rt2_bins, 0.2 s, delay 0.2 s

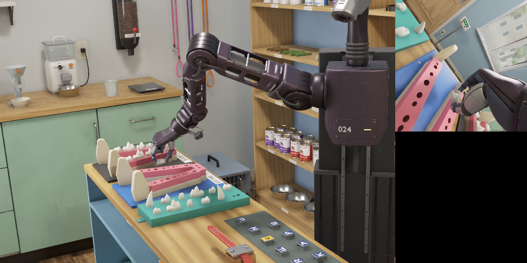R 58 -618 106, -23 -26 -94, 59 -81 8, 15, tips 13 20 105, 13 59 105, 5 37 57, -8 34 52, -18 33 47. Base. Camera 1787 19 712, -92 -27 -27, -27 96 -5

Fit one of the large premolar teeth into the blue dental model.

0 129 133 129 143 92 141 254 128 128 128 128 128 128 128 128 128 128 128 128 128 128 128 128 128 128
